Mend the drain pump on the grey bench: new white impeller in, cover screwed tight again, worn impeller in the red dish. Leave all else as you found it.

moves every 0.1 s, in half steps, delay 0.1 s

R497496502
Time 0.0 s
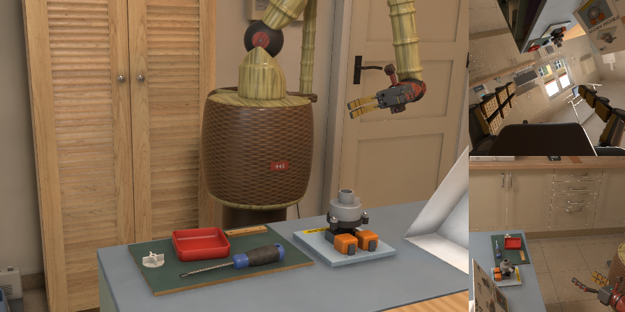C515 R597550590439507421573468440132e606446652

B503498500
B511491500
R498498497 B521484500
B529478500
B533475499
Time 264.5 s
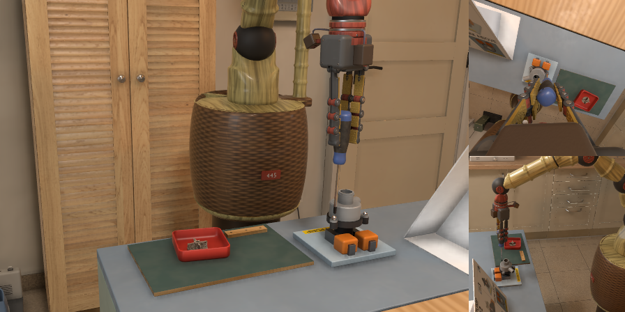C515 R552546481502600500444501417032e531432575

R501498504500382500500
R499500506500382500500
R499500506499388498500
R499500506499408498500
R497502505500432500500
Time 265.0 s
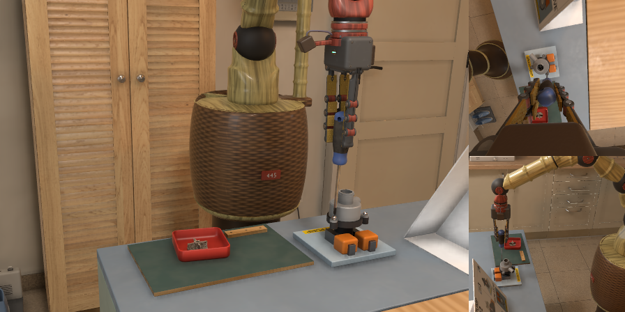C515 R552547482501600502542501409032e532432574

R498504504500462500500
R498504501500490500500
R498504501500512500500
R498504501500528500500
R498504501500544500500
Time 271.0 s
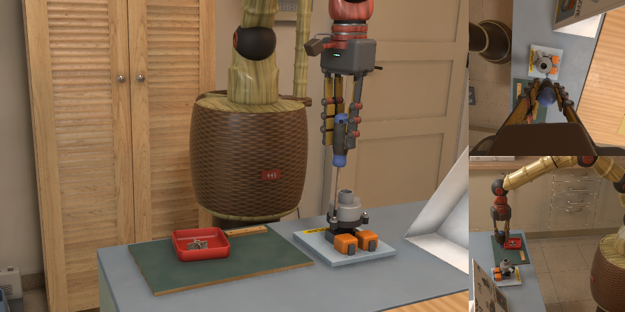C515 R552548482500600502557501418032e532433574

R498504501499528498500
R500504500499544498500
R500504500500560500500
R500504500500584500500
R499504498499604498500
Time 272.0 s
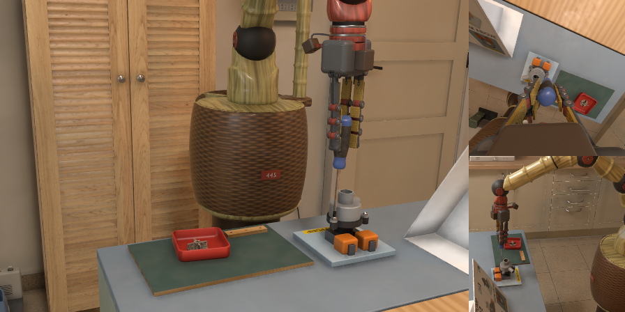C515 R552548481501600500418501443032e531433574

R494502502499618498500
R494502502500618500500
R495502504500618500500
R497502505500618500500
R497502505500618500500
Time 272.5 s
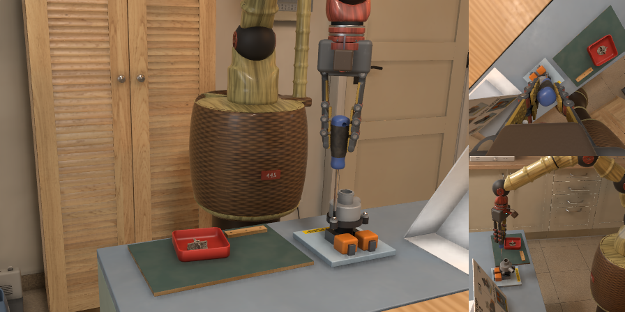C515 R551548481500600499412500547032e531433574

R498502507500618500500
R499502506499618498500
R499502506497618500500
R499504506497618500500
R501504504499618498500
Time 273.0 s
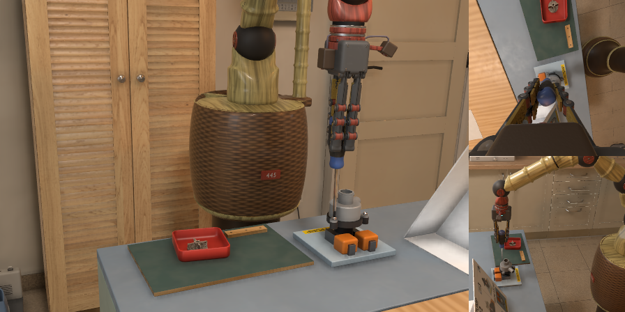C515 R550548482498600500502500600032e532433574

R501502504499618498500
R501504504497618500500
R501504504498612501500
R500504503498584501500
R500504503498552501500
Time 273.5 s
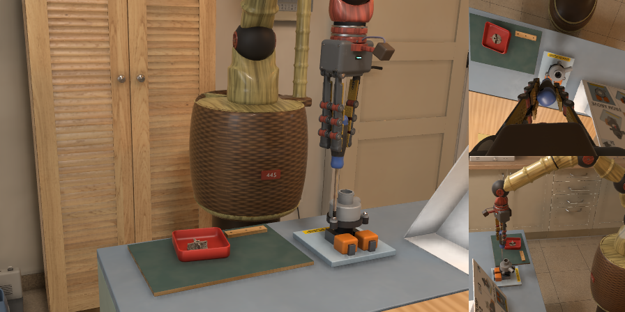C515 R551548482498600502584501553032e532433574

R498504501497526500500
hold
hold
hold
R498496504
R497488502500498500500
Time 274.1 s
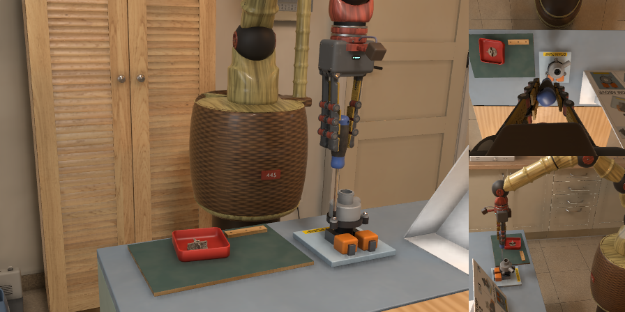C515 R551548482499600501590501544032e532433574

R497484502500478500500
R497484502500452500500
R497490502500420500500
R497494500499396498500
R497496500499386498500
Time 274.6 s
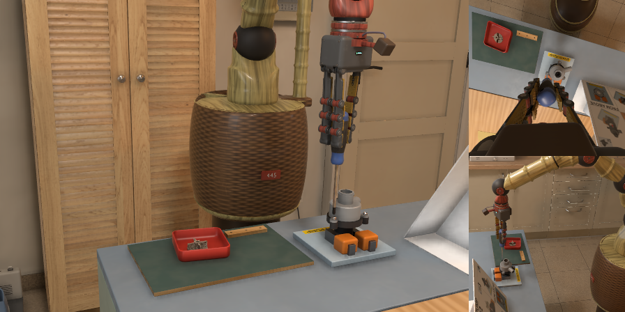C515 R551546482498600500561501579032e532432575

R496496498500384500500
R496496498500382500500
R499496498499382498500
R499496498499384498500
R500496500500384500500
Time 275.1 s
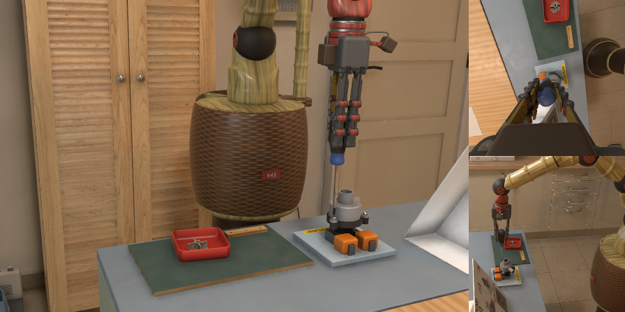C515 R551547481499600498457501590032e531431575

R500496500500382500500
R502496499500382500500
R503496500500384500500
R501496502500384500500
R501496502499382498500
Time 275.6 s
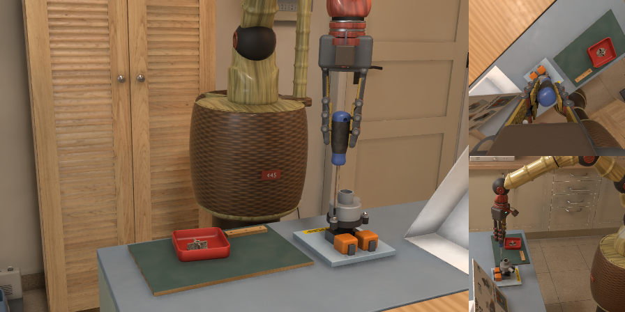C515 R551547481500600499400500502032e531432575

R502496503499382498500
R501496504500382500500
R501496504500382500500
R501498504500384500500
R501498504500384500500
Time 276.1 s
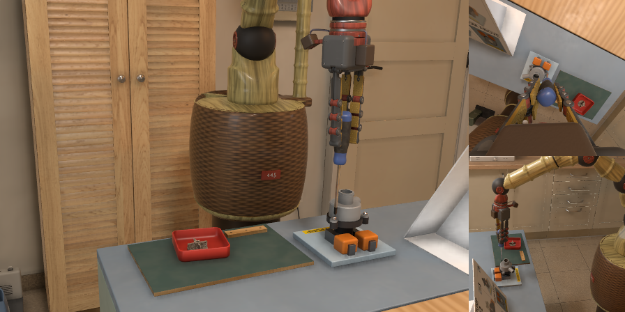C515 R552546481502600500454501411032e531432574

R499496506500382500500
R499498506499386498500
R498500504499408498500
R498502504500432500500
R498504504500462500500
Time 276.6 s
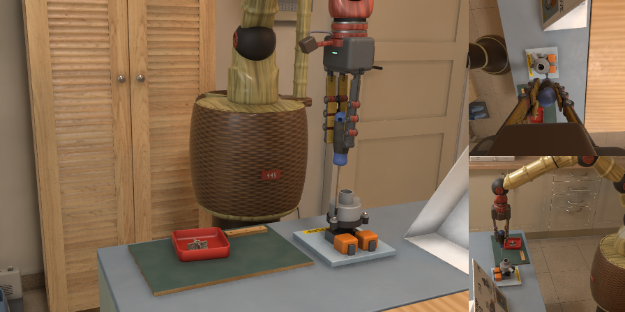C515 R552547482501600501548501412032e532433574

R500506503500490500500
R498506501500512500500
R498504501499528498500
R498504501499544498500
R500504500499560498500
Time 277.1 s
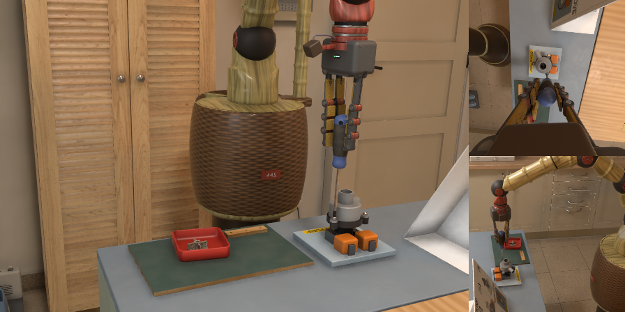C515 R552548482500600502549501413032e532433573

R499502498500584500500
R499502498500604500500
R499502498499614498500
R497502500497618500500
R496502501497618500500
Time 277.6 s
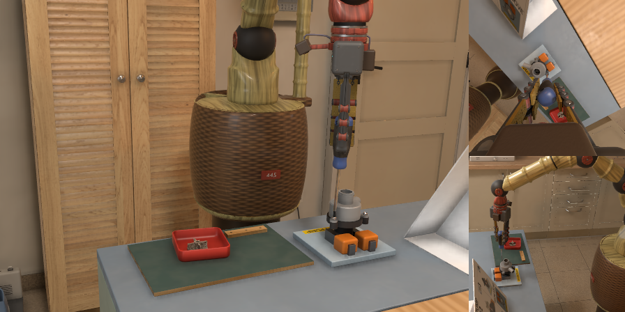C515 R552549481501600501460501408032e532433573

R496502501500618500500
R494502499500618500500
R496502501500618500500
R495502504498618501500
R497502505498618501500
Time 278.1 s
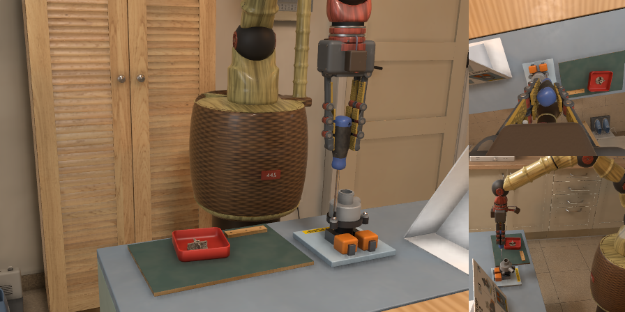C515 R551549481501600499400500494032e532433574

R497502505499618498500
R497502505499618498500
R497502505499618498500
R498502504499618498500
R499502506499618498500
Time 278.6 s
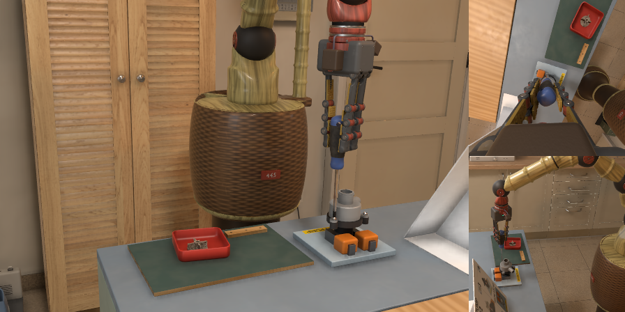C515 R550549481498600499449500586032e532433574

R501502504497618500500
R501502504497618500500
R501502504497618500500
R501502504497618500500
R501502504497612500500
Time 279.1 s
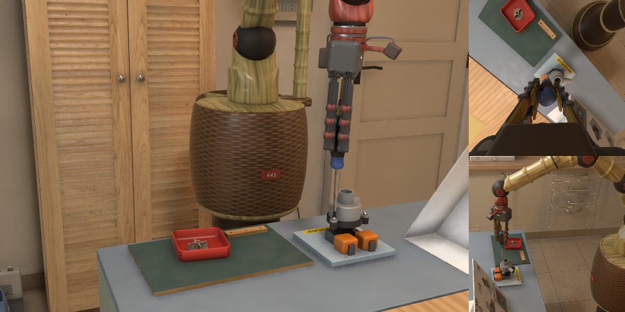C515 R551549482498600501544500590032e532433574

R500502503497584500500
R500502503497552500500
R498502501498526501500
hold
hold
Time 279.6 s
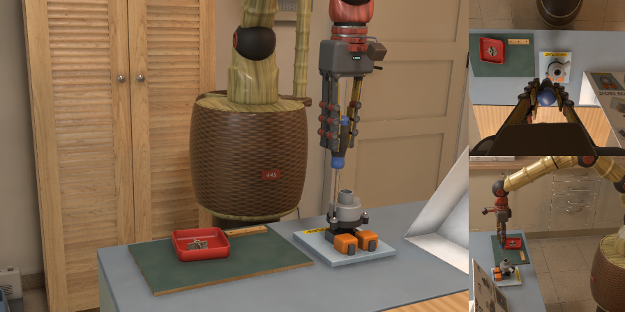C515 R551549482498600501590501544032e532433574

hold
R495496504
R495488504499496498500
R495484504499478498500
R497484502498452501500
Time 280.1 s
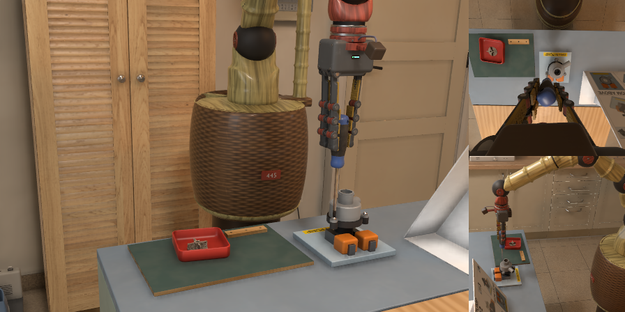C515 R551548482499600501588500547032e532433574

R497490502498420501500
R497494500500396500500
R497496500502386499500
R496496498502384499500
R498496497499384498500
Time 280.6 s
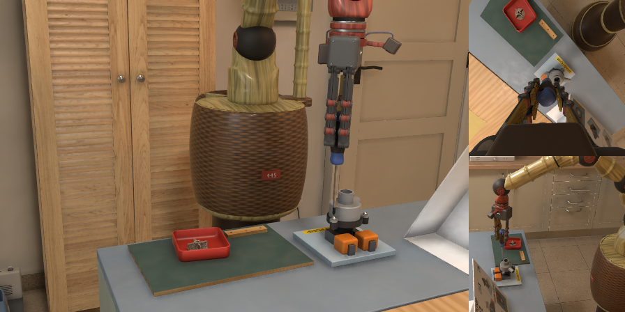C515 R551547482498600500511500599032e531432575

R499496498499384498500
R500496500499382498500
R500496500500382500500
R500496500500384500500
R502498499500384500500
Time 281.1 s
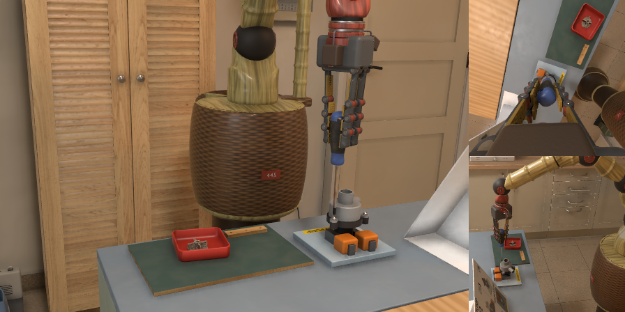C515 R551547481500600499416501554032e531432575

R500496500499382498500
R501496502499382498500
R502496503500382500500
R502496503500382500500
R502496503500384500500
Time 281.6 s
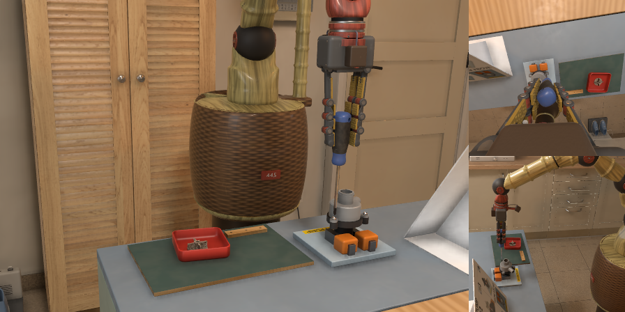C515 R552547481501600500414501449032e531432575

R501496504499384498500
R501498504499382498500
R499496506500382500500
R499498506500384500500
R499498506499388498500
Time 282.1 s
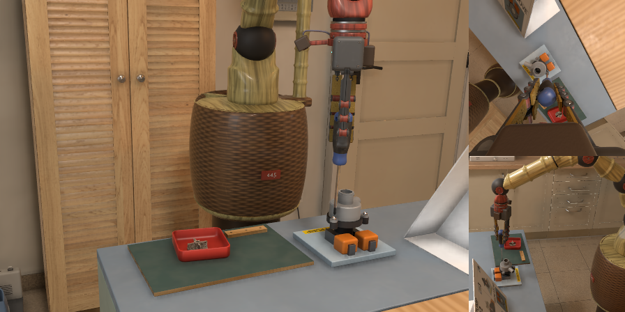C515 R552547482501600501507501400032e532433574

R498500504499406498500
R498502504500432500500
R498504504500464500500
R500506503
R498504501500512500500
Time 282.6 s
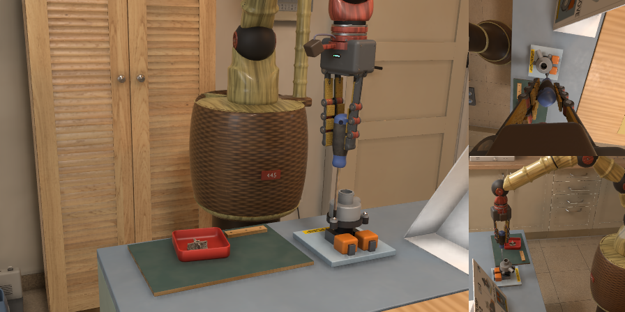C515 R552548482500600502557501418032e532433574

R498504501500528500500
R498504501500542500500
R498504501500558500500
R498504501500584500500
R499504498500606500500
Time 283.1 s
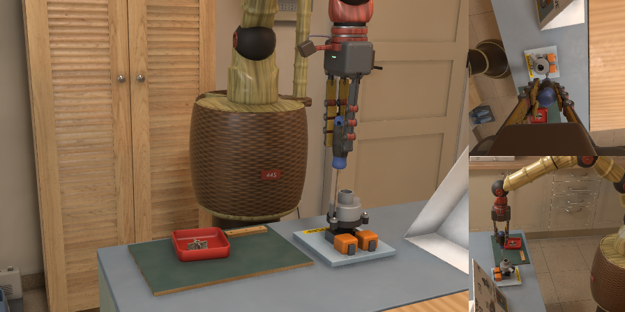C515 R552549482501600501512501401032e532434573

R497504500500614500500
R497504500500616500500
R496504501499618498500
R496504501499618498500
R496504501500618500500
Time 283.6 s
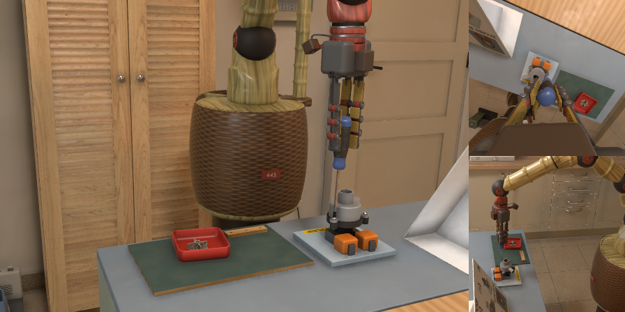C515 R552549481502600500418501443032e531433574

R496504501500618500500
R495504504500618500500
R494502505500618500500
R495502507500616500500
R497502505500616500500
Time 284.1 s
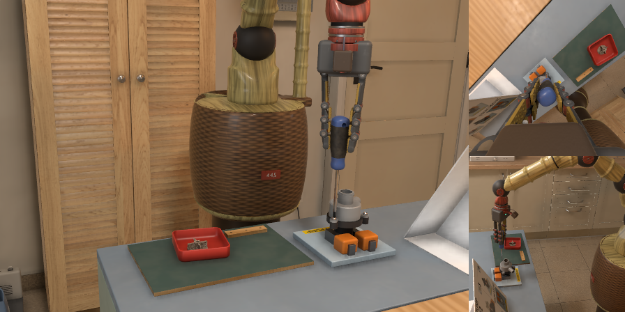C515 R551549481500600499412501547032e531433574

R498502507500618500500
R498502507500618500500
R499502506500618500500
R499504506500618500500
R499504506499618498500
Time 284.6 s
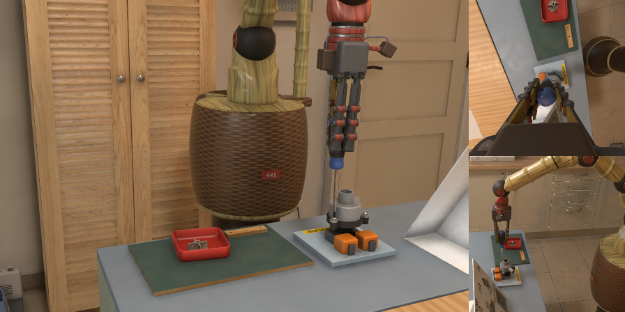C515 R550549482498600500502500600032e532433574

R501504507497618500500
R501504504497618500500
R502504503500612500500
R501504502500584500500
R500502503498552501500
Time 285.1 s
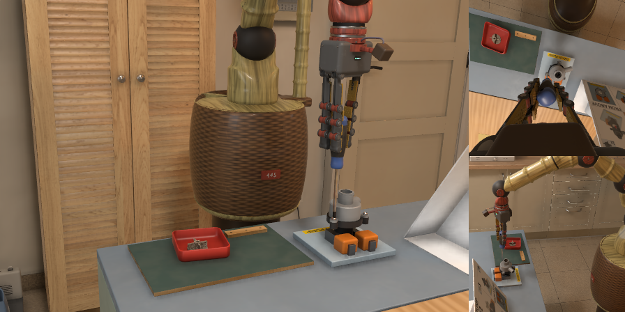C515 R551549482498600501585501553032e532433574

R498502504497524500500
hold
hold
R498502501500502500500
hold
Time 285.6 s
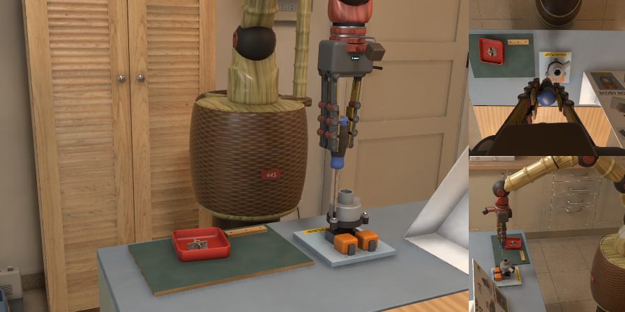C515 R551549483499600501590501544032e532433574

hold
R498496504
R498488504497496500500
R497484502500476500500
R496484501500452500500
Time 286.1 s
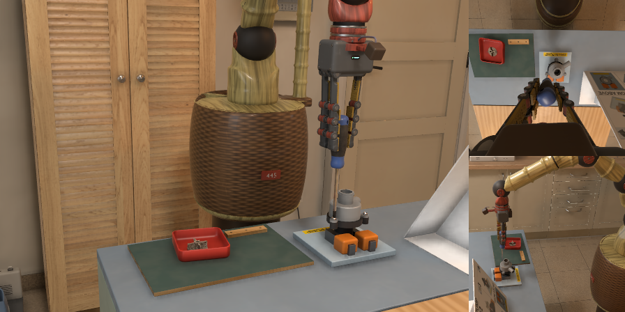C515 R551548483499600501586501550032e532432575

R496490501500420500500
R496494501500396500500
R497496500499386498500
R499496498499384498500
R499496498500384500500
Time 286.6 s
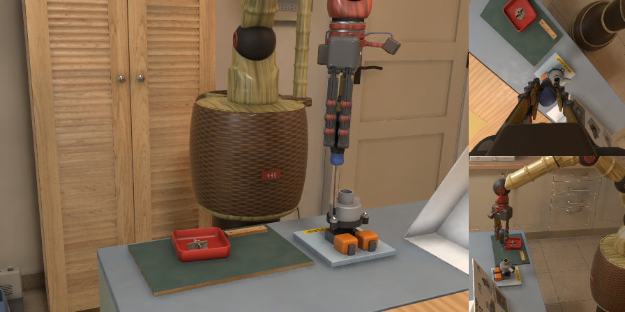C515 R551547482499600499511501599032e531431576

R497496500500382500500
R499498498500382500500
R499496498500384500500
R500496500500384500500
R500496500499382498500
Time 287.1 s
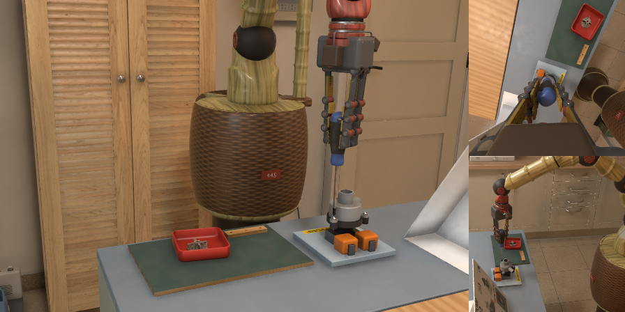C515 R551547481500600498416500554032e531432575

R503496500499382498500
R503496500500384500500
R501496502500384500500
R502496503500382500500
R501496504500382500500
